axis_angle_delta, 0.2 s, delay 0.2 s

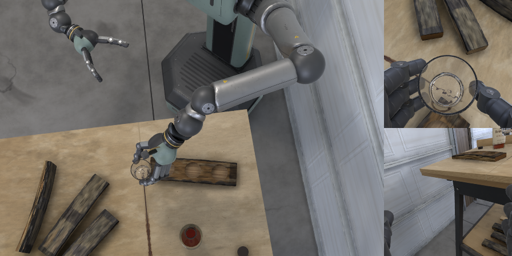R 486 -112 37, 0 100 -7, 99 -1 -11, 126, tips 0 -75 145, 23 74 147, 0 74 147, -23 74 147. L 724 248 128, 66 -23 -72, -33 -94 1, 51, tips 0 34 144, 23 -33 146, 0 -35 147, -23 -29 146. Camera 865 558 1376, -25 -21 -95, -61 79 -1

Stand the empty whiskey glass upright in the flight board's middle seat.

right position: 0.0 0.0 0.1; rotation: -0.39 -0.90 -0.19 0.1
left position: -2.8 6.3 1.0; rotation: 0.01 0.01 1.00 14.0; gripper: 3.6; thumb: 0.0 -1.4 -0.3; index: 0.0 0.9 -0.1; middle: 0.0 1.3 -0.2; ring: 0.0 0.4 -0.1
